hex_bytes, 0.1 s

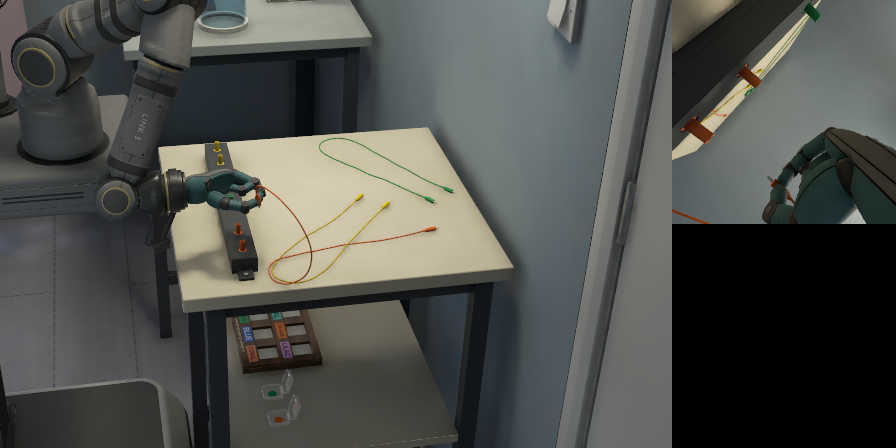R -89 852 1444, 90 6 -43, 44 -14 89, 0, tips 15 31 90, 16 44 91, 5 38 52. Base. Camera 965, 1 52 85, 100 -3 0

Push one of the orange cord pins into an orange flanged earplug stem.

8157E07CF7B87DB7A6FFF800800800800800800800800800800800800
